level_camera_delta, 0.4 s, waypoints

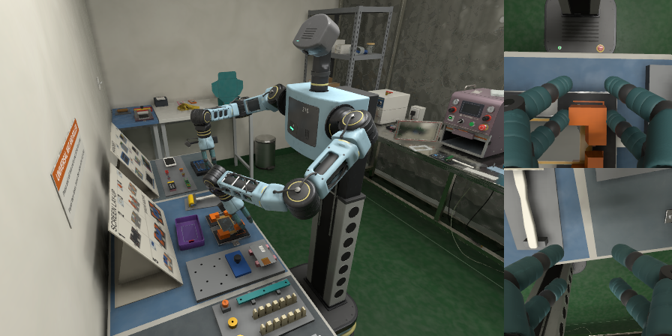R -200 564 1174, 9 100 2, -26 0 97, 42, tips 19 -29 131, 19 29 131, -19 29 131, -19 -29 131. L -37 650 859, 39 90 17, 41 -1 -91, 28, tips 19 22 131, 19 -22 131, -19 -24 132, -19 24 131. Base. Camera 708, 0 45 89, 100 1 0

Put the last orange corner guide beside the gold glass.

R500500500500500500501t500499500i500500500m500500500r500500500 L500504501500500501501t500500500i500500500m500519494r500482495 B500500500
